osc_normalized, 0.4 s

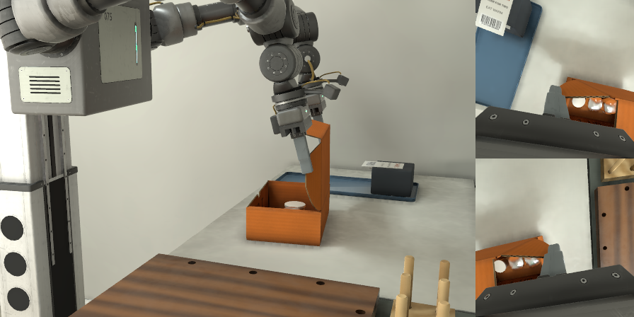R 574 -122 185, 26 -1 -97, -2 -100 1, 0. L 577 238 184, 26 1 -97, -1 -100 -1, 0. Base. Camera 679 -1144 410, -23 95 -20, 97 23 0

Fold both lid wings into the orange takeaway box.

[-0.165, 0.214, 0.000, 0.000, 0.000, 0.000, 0.99, -0.168, -0.217, -0.001, 0.000, 0.000, 0.000, 1.00, 0.000, 0.000, 0.000]
